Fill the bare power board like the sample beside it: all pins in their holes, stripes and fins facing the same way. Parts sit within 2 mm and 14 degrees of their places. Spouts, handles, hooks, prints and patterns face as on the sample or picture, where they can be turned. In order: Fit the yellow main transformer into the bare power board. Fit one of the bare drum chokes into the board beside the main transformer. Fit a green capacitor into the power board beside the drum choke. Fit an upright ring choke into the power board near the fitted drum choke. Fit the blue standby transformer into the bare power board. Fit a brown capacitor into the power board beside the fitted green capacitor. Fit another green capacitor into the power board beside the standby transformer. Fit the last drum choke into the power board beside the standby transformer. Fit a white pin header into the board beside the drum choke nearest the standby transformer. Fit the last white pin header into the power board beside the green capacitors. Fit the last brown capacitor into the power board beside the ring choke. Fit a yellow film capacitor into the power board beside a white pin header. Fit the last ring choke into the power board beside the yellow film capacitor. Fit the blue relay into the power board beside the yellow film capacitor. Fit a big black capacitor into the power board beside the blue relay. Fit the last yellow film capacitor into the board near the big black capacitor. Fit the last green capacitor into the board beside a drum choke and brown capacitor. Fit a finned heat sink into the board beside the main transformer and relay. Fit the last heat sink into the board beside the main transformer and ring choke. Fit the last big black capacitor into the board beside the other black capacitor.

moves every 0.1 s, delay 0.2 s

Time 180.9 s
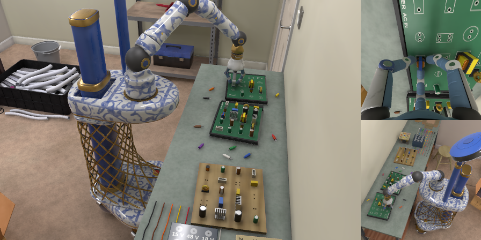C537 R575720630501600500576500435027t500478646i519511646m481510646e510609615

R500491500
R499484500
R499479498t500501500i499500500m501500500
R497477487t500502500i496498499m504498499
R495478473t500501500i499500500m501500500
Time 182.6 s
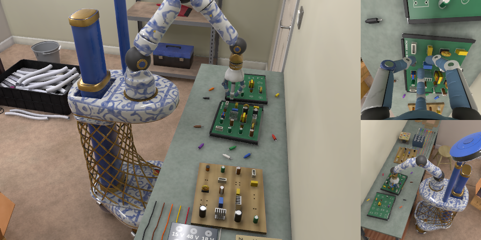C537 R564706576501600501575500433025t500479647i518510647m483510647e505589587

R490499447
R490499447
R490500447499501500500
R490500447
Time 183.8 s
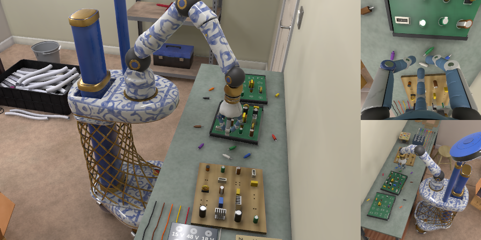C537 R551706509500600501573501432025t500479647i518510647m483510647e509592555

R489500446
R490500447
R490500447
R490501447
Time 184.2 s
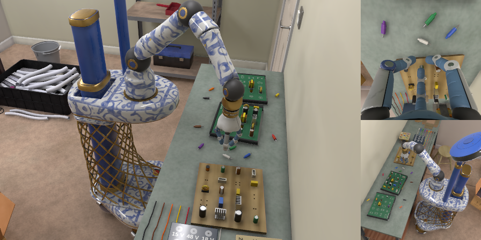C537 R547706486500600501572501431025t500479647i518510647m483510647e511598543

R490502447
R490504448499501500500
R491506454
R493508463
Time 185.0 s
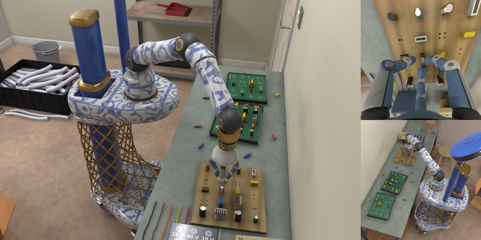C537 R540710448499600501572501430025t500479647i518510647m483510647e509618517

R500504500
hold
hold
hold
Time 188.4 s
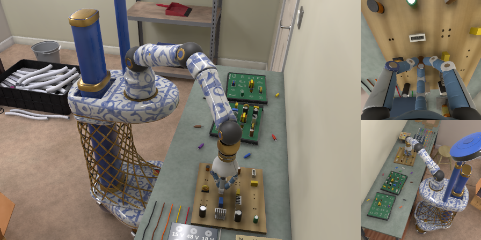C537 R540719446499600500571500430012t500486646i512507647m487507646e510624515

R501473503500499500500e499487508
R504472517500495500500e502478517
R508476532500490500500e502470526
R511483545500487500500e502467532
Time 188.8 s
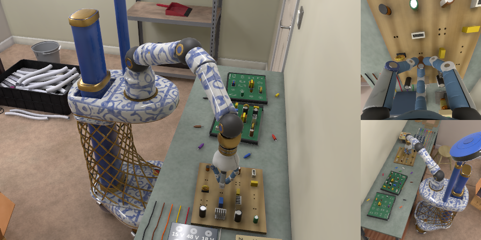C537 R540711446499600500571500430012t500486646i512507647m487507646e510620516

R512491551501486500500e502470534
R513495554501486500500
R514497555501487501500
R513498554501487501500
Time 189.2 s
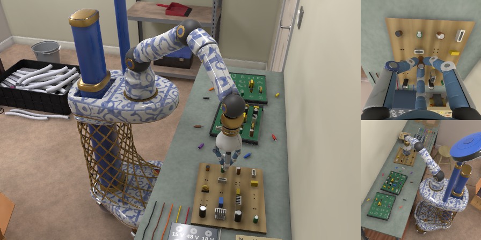C537 R545704463500600499582500443012t500486646i512507647m487507646e510607529

R514498554501486500500
R514498555501486500500
R513499555500487500500
R513499554500487500500
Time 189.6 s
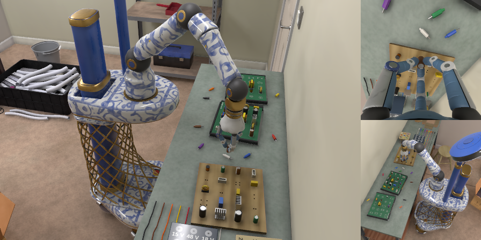C537 R550703486500600500592500460012t500486646i512507647m487507646e510597542

R514499554501486500500
R514499553501486501500
R514499554501487501500
R513499554501487500500
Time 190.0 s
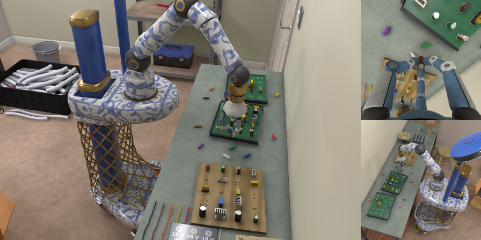C537 R555702506500600499597499476012t500486646i512507647m487507646e507591554

R513499554501486500500
R513499554500486500500t500507497i490495494
R514499554500487500500e500498524
R514499554501487500500e501500523
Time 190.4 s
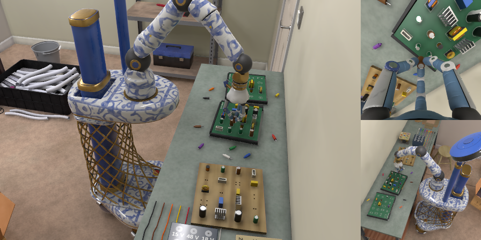C537 R562702531500600500600500499012t500486646i512507647m487507646e506589563

R514499554501486500500
R513499553500486500500
R513499554500487500500
R514499554501487500500
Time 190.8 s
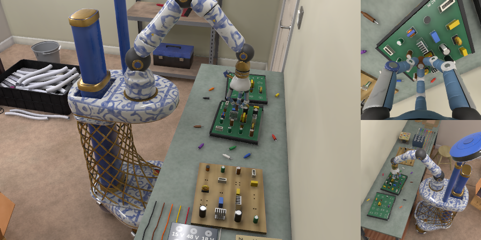C537 R568702554500600500598500518012t500486646i512507646m487507646e506588572

R514499554501486500500
R513499554501486500500
R514499554500487500500
R514501553500487499500
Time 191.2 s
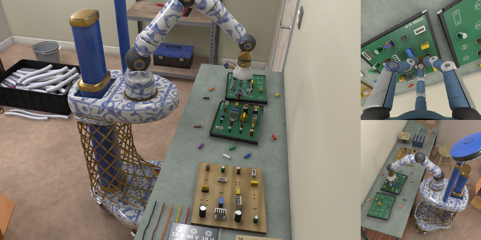C537 R573701577500600500593500537012t500486646i512507646m487507646e508590580

R514502553501486499500
R513504553501486500500
R512507550500487500500
R510515539500488499500
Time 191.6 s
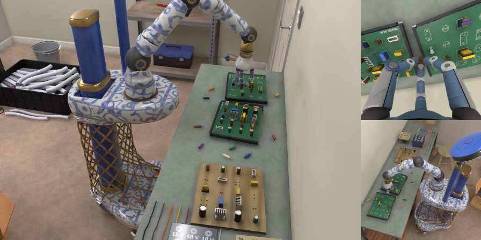C537 R579701600500600500584500555012t500486646i512507646m487507646e511595588

R506521526501490499500
R503522511501494500500
R501519504e506510507
R500514500
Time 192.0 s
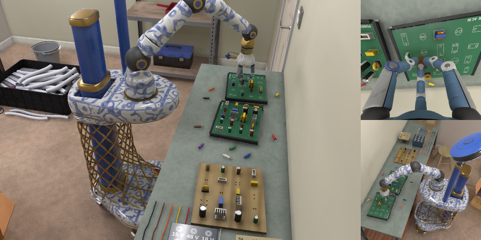C537 R583707616500600500573500568012t500486646i512507646m487507646e517602595

R500509500
hold
R500501499
hold
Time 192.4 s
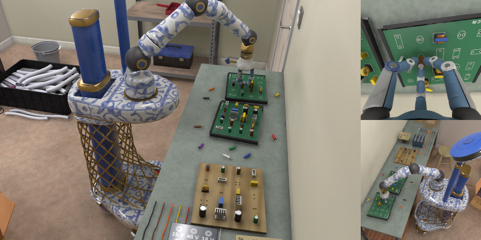C537 R584713617500600500572500570012t500486646i512507646m487507646e519606597

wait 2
R500501500
R501502500499501499500
R502503500
R501504500
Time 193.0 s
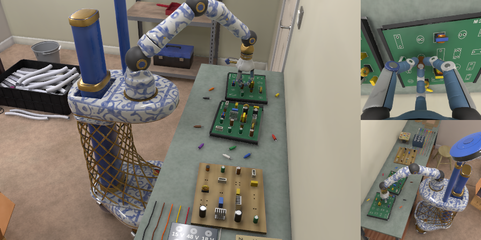C537 R584714617500600500572500570012t500486646i512507646m487507646e519606597

R500505499
R500504500
R500504500
R500504500
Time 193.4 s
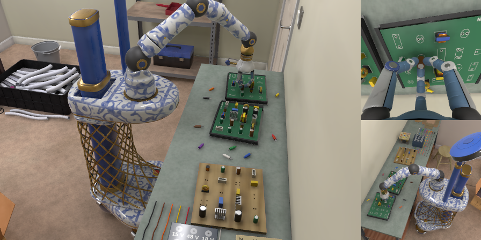C537 R584716617501600499572500569012t500486646i512507646m487507646e519607598

R500504500
R500504500
R500503500
R500500500
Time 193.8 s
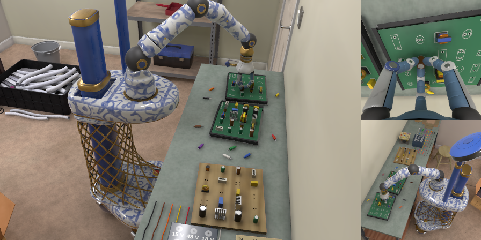C537 R584717617501600499572500569012t500486646i512507646m487507646e520608598

hold
hold
hold
hold
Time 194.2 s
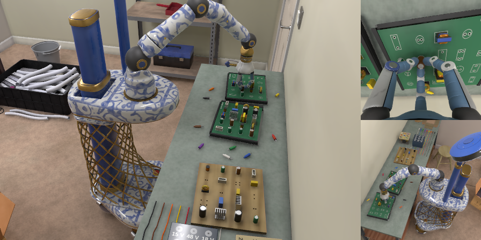C537 R584718617501600499572500569012t500486646i512507646m487507646e520608598

hold
Rt500506497i493496496m508496496
Rt500502499i497498499m503498499
Rt500499500i501500500m499500500
Rt500499500i501501500m499500500
Rt500498500i501501500m498501500
Rt500498500i502501500m498501500
Rt500497500i503502500m497502500
Rt500497500m498501500
hold
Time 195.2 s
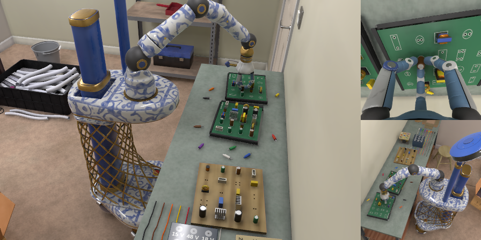C537 R584718617501600499572500569018t500483647i515508647m485508647e520608598

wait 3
R500496499
R500491499
R499484499
R499480496
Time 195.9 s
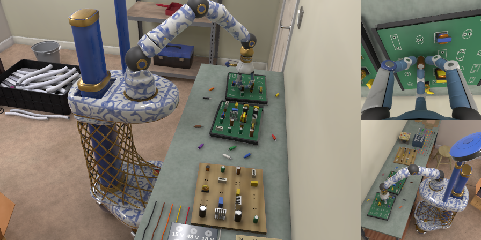C537 R584718617501600499572500569023t500481647i517510647m483509647e520608598

R495481482
R491484466500499500500
R487488454
R485492448500499501500
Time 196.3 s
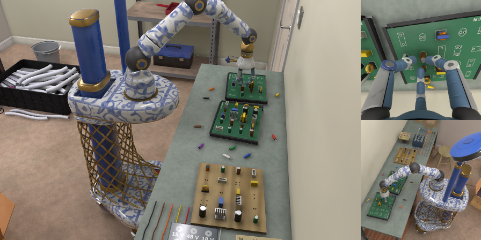C537 R583710614501600499572500569023t500481647i517510647m483509647e517603596

R485496445500499501500
R485497445500498501500
R484498445
R485499445500499500500
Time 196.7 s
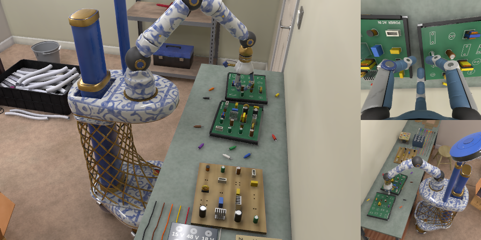C537 R578707593501600500571499570023t500481647i517510647m483509647e513595585

R485499445500499500500
R485499445
R484499445499499501500
R485499445499498501500
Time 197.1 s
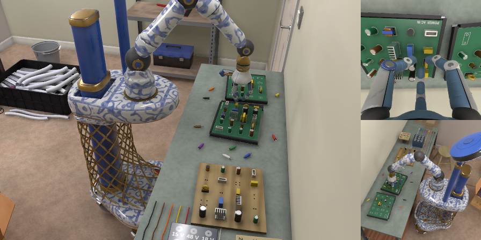C537 R571706570501600500570499572023t500481647i517510647m483509647e509590573

R485500445e496498479
R485500445500499500500e496499479
R485499445500499500500
R485499445500499500500
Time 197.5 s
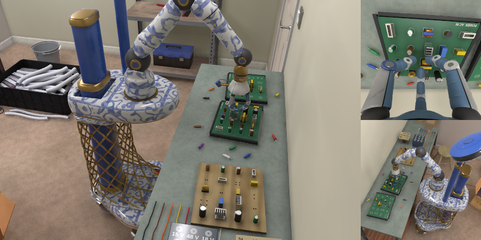C537 R565706547500600500568500573023t500481647i517510647m483509647e506588563

R485499445500499500500
R485499446
R485499446499499501500
R484500445499498501500
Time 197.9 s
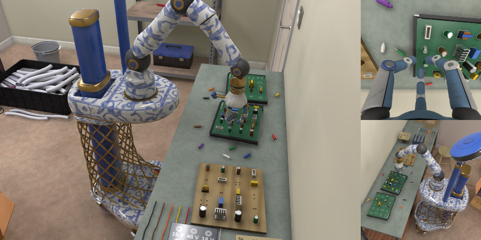C537 R558706524501600500567499574023t500481647i517510647m483509647e504589553

R485500445500498500500
R485501445
R486502446500499500500
R486504449
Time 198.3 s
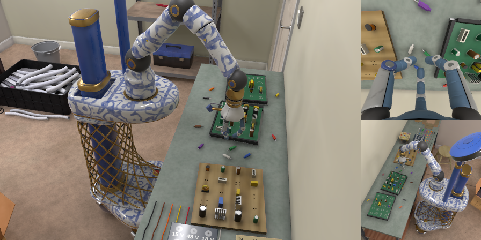C537 R552705501500600500565500576023t500481647i517510647m483509647e503592541

R487506455499499500500
R490508463
R493510475499498500500
R496512485
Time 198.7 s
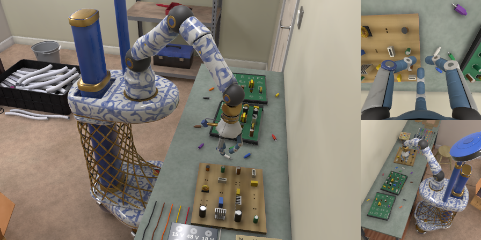C537 R546707480500600501564500577023t500481647i517510647m483509647e502598530

R498510494
R499507499500499500500
R500504500
hold
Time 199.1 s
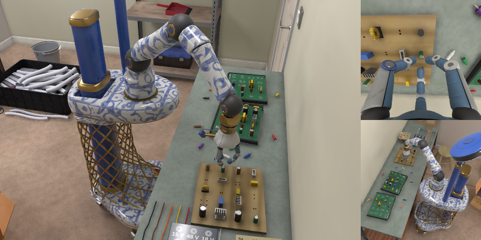C537 R544711472499600500563500578023t500481647i517510647m483509647e502603524

hold
hold
hold
R501504500
R501508501499500499500e505503502
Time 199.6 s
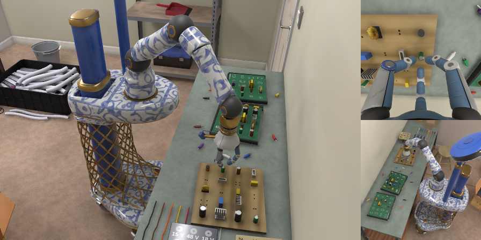C537 R544713472499600500562500578023t500481647i517510647m483509647e502603524

R501513501
R500515501
R500515500
R500511500
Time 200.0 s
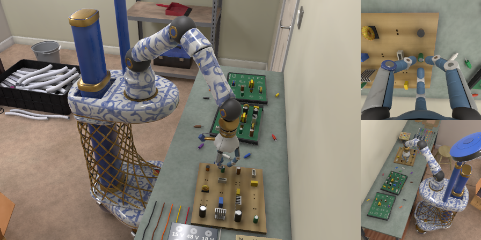C537 R544717472500600500562500578023t500481647i517510647m483509647e504604524

R500507500
R500504500
hold
hold
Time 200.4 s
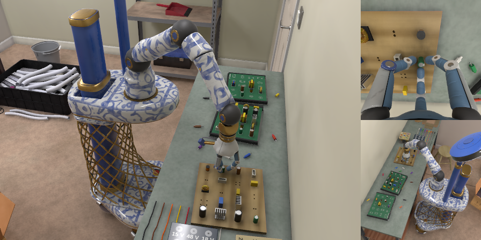C537 R544721472500600500562500578023t500481647i517510647m483509647e505607523

Rt500503500i498499500m503499500
R500500500t500505500i496498500m505498500
Rt500505500i496498500m505498500
Rt500505500i496497500m505497500
Rt500505500i496497500m505497500
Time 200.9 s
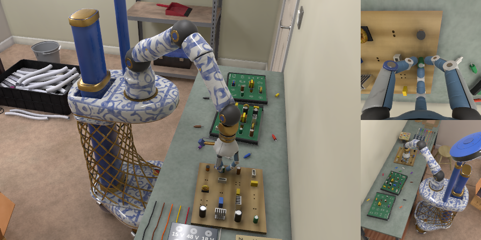C537 R544721472500600499562500578016t500484647i514508647m486508647e505607523

Rt500501499i498499499m502499499
Rt500504497i494497496m506496496
Rt500507496i490495494m510494494
Rt500508496m510494494
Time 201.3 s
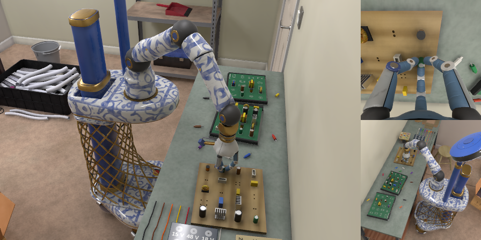C537 R544721472500600499562500578012t500486647i513507647m488507647e505607523

Ri491495495
Rm509495495
hold
hold
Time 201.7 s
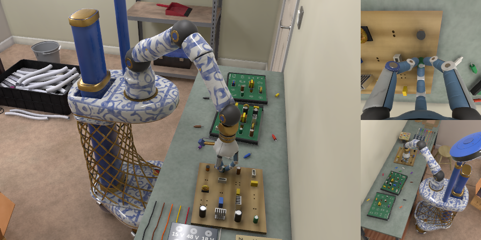C537 R544721472500600499562500578010t500487646i512507646m489506646e505607523

R500497500
R500494500
R500490500
R500486500
R500479500
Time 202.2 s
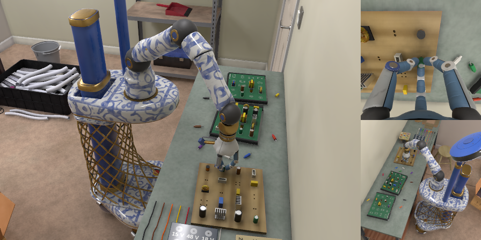C537 R544720472500600499562500578010t500487646i512507646m489506646e505607523

R500473503500501500500
R503473516500505500500
R506476531500510500500
R508483544500513501500
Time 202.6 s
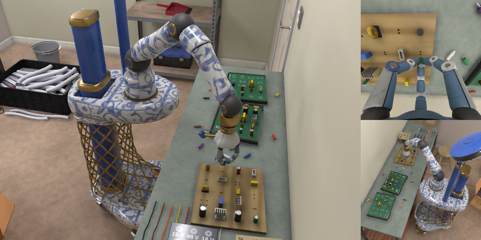C537 R545711473501600499563500577010t500487646i512507646m489506646e503602525

R509490551501515501500
R511495554501516500500
R510497553500516500500
R510498554500516500500
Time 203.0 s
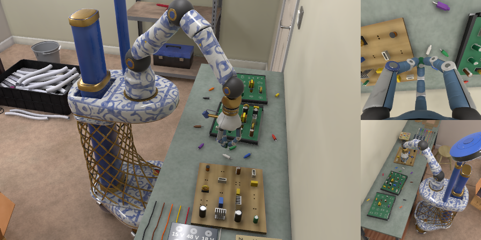C537 R548704492500600499577500564010t500487646i512507646m489506646e502594537

R510498554501516500500
R510499553501516500500
R510499553501516500500
R511499554500516500500
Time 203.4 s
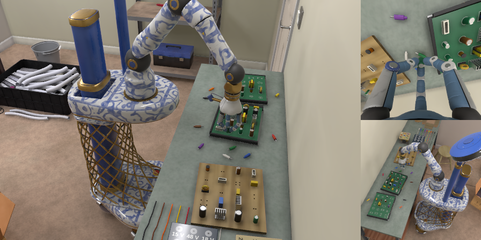C537 R552704515501600499590500544010t500487646i512507646m489506646e502588550

R511498553500517500500e502496531
R510499554501517500500
R510499553501516500500
R510499554501516500500
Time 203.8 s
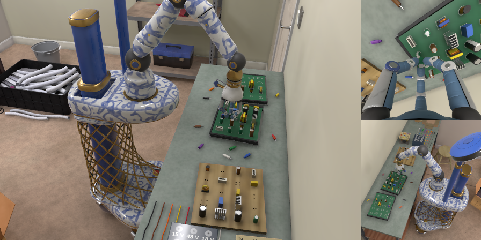C537 R557703537501600499598500521010t500487646i512507646m489506646e502586563

R510499553500516500500
R510499553500516500500
R511498553500516500500
R511498553501516500500
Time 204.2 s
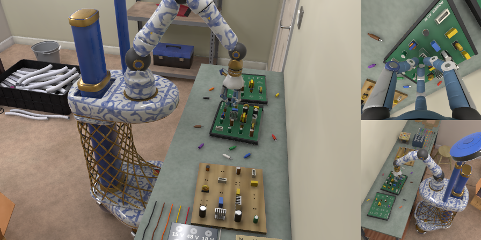C537 R561703560500600499600500498010t500487646i512507646m489506646e502585574

R510499554501516500500
R510499554500516500500
R510500554500516500500
R510501553500516499500
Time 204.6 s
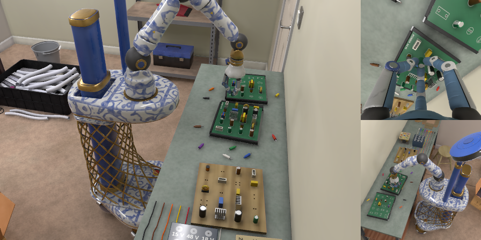C537 R566702582500600499597500475010t500487646i512507646m489506646e503587585

R511502553501516499500e502513530
R511503553501516499500
R510507551500516500500
R507514539500514500500
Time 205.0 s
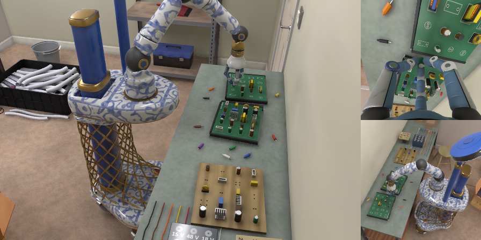C537 R570703605500600499589500454010t500487646i512507646m489506646e504591597

R505521526501511499500
R503522512501506499500
R501519504
R500513500
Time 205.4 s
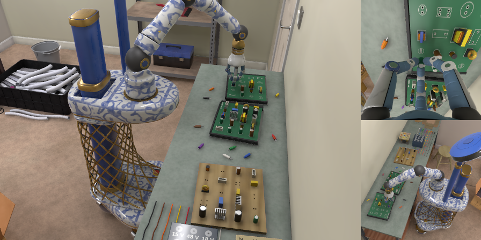C537 R573710620500600499579500438010t500487646i512507646m489506646e507599607

R499508499
R500504499
hold
hold
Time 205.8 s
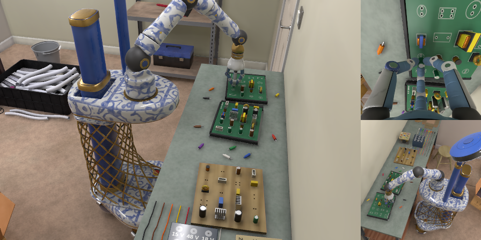C537 R573715620500600500578500438010t500487646i512507646m489506646e509602609

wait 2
R499501500
R499502499
R499504499
R500504500
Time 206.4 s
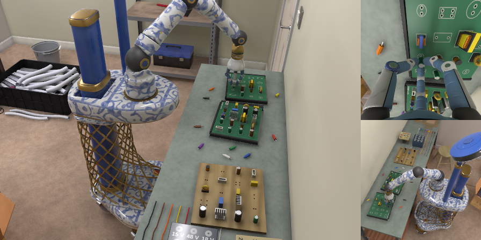C537 R573715620500600500578500438010t500487646i512507646m489506646e509602609

R500504500
R500504500
R500505500
R500505500
